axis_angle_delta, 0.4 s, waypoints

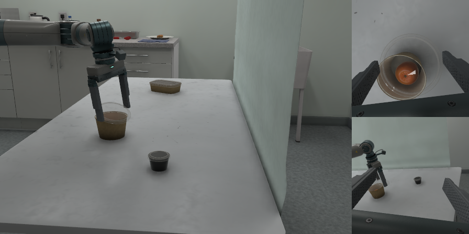R 546 -30 331, 46 89 -7, 82 -45 -36, 128. L 564 561 110, 4 13 -99, 14 -98 -12, 120. Camera 1455 -160 435, -62 73 -29, 76 65 1

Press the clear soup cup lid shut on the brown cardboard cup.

right position: 0.0 0.0 0.0; rotation: 0.60 -0.53 -0.60 0.1
left position: -2.6 1.3 0.7; rotation: 0.04 -0.62 0.78 19.7; gripper: 11.8
